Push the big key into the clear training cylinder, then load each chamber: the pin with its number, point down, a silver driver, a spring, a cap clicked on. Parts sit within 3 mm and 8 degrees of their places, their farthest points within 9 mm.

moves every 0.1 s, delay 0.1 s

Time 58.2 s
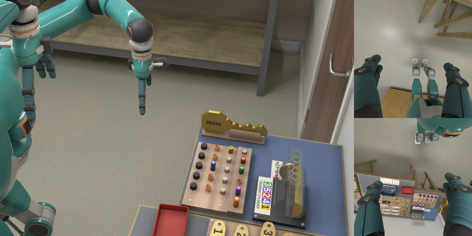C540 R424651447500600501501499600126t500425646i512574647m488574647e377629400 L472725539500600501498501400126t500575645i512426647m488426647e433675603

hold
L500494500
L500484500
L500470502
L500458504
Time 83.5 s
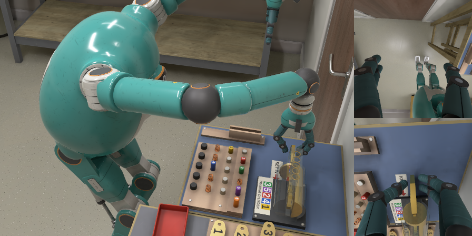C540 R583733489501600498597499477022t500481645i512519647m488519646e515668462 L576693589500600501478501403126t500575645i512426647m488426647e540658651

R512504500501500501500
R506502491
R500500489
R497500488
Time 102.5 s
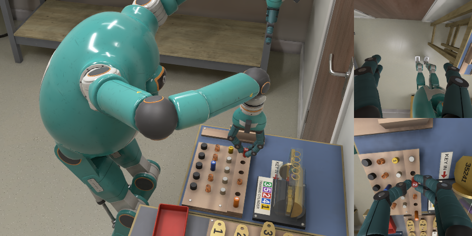C540 R547723479499600501597501474004t500490645i512510646m488510646e486660438 L576693589500600501478501403126t500575645i512426647m488426647e540659651

R519458478e500488506
R522463474499500499500
R525468471499500498500
R528474467
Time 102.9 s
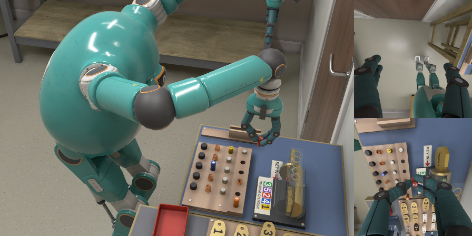C540 R556706469501600500597499474004t500490645i512510646m488510646e487656441 L576693589500600501478501403126t500575645i512426647m488426647e540658651

R530478466499500498500
R529487466
R527495469
R519505477
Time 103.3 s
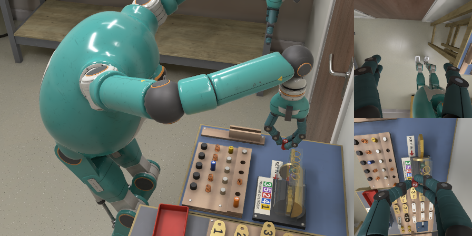C540 R567698455503600500597497474004t500490645i512510646m488510646e495657446 L576693589500600501478501403126t500575645i512426647m488426647e540658651

R512512487499500499500
R505510494
R501505498
hold
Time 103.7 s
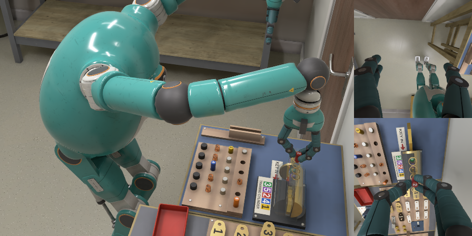C540 R572702450503600499597496474004t500490645i512510646m488510646e497659446 L576693589500600501478501403126t500575645i512426647m488426647e540658651

hold
hold
R500505500
R500510500
R500512500e498501498
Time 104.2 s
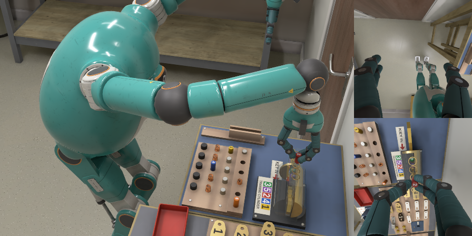C540 R572703450504600499596496474004t500490645i512510646m488510646e497660445 L576693589500600501478501403126t500575645i512426647m488426647e540658651

R500510500
R500506501
hold
R500500500
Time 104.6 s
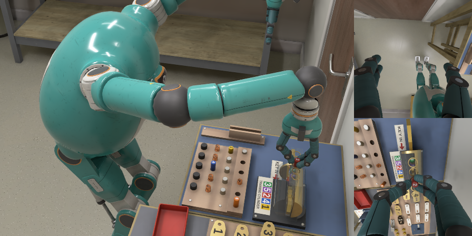C540 R572707450504600499596496474003t500490645i512510646m488510646e496660445 L576693589500600501478501403126t500575645i512426647m488426647e540659651

hold
Rt500504499i500496499m500495498
Rt500501500i500499500m500498500
Rt500499500i500501500m500501500
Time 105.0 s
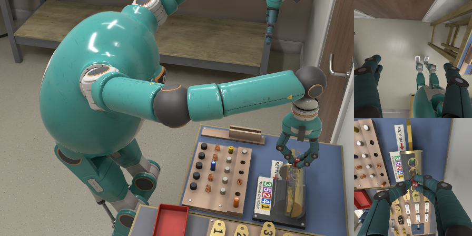C540 R572707450504600499596496474004t500490645i512510646m488510646e496660445 L576693589500600501478501403126t500575645i512426647m488426647e540659651

Rt500498500i500502500m500502500
Rt500497500i500504500m500504500
Rt500497500
Ri500503500m500503500
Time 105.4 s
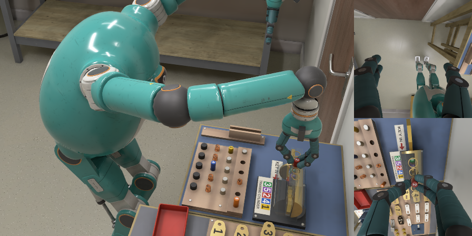C540 R572707450504600499596496474009t500487645i512513646m488513647e496660445 L576693589500600501478501403126t500575645i512426647m488426647e540659651

Rt500498500
Rt500498500
Ri500501500
R499499500
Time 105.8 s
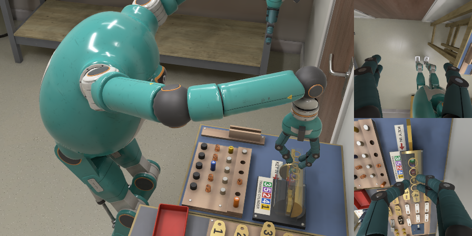C540 R572707450504600499596496474014t500484645i512515646m488515647e496660445 L576693589500600501478501403126t500575645i512426647m488426647e540659651

R497495501
R492490504
R481489510
R469490516
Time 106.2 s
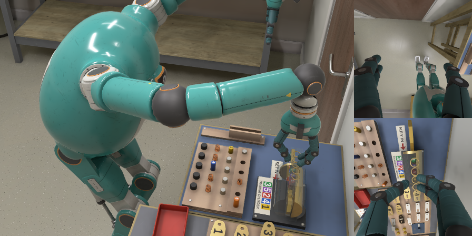C540 R569704451504600499597496474015t500484645i512515647m488515647e493658443 L576693589500600501478501403126t500575645i512426647m488426647e540659651

R460495521
R455500524e468495483
R454506524e467497484
R455511524
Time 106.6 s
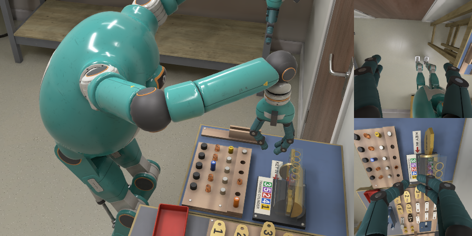C540 R552703460504600498596496474015t500484645i512515647m488515647e479656436 L576693589500600501478501403126t500575645i512426647m488426647e540659651

R456517524
R458522523
R461528520501500501500
R465533518
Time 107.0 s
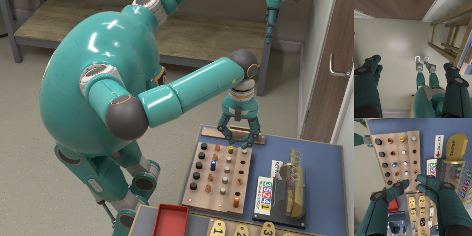C540 R534711471504600498596495474015t500484645i512515647m488515647e468659431 L576693589500600501478501403126t500575645i512426647m488426647e540659651

R473537515
R481538511e494506496
R490533506
R496524502
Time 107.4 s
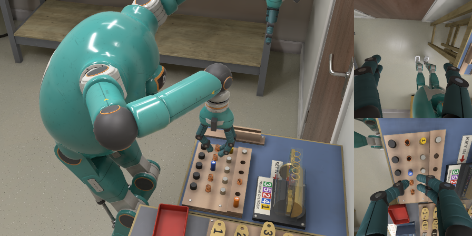C540 R523726476504600498596496474015t500484645i512515647m488515647e466662429 L576693589500600501478501403126t500575645i512426647m488426647e540659651

R499515500
R500506500
hold
R500500500
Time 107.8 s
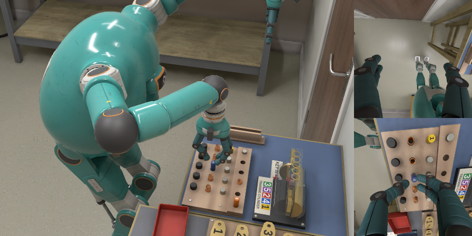C540 R523732477503600499596496474015t500484645i512515647m488515647e466663428 L576693589500600501478501403126t500575645i512426647m488426647e540659651

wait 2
R500505500
R500510501501500500500m500499500
R500512501t500504499i500497499m500497499
R500510500t500503500i500497500m500496500
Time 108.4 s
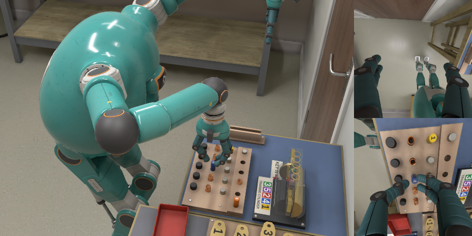C540 R523734477503600499596497474015t500484645i512515646m488515647e466664428 L576693589500600501478501403126t500575645i512426647m488426647e540659651

R500507500t500505500i500495500m500495500
Rt500504500m500496500
R500502500t500504500i500496500m500495500
Rt500501500i500499500m500499500
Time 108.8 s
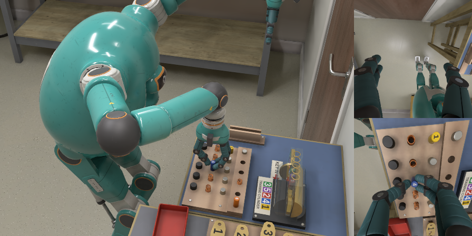C540 R523737477503600500596497474006t500488645i512512647m488511647e467665428 L576693589500600501478501403126t500575645i512426647m488426647e540659651

Rt500503499i500498499m500497499
R500499500t500506497i500496498m500495497
R500494500t500507497
R501487499t500507497i500495498m500494498
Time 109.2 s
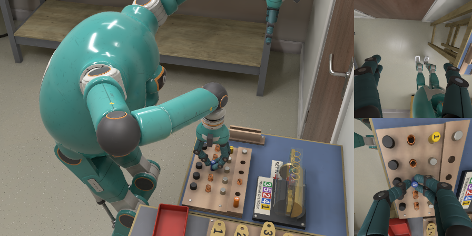C540 R523737477503600500596497474004t500489645i512510646m488510646e467665428 L576693589500600501478501403126t500575645i512426647m488426647e540659651

R503479498
R506471496
R512463492
R518458488
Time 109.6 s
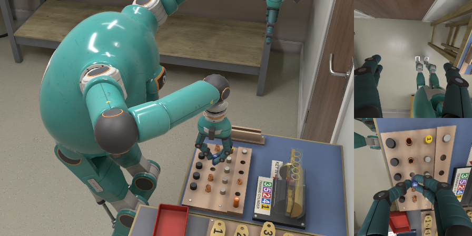C540 R525726475504600500596497474004t500489645i512510646m488509647e466662429 L576693589500600501478501403126t500575645i512426647m488426647e540659651

R524459484499500500500e508488507
R529462481e513487509
R534467479
R536472477
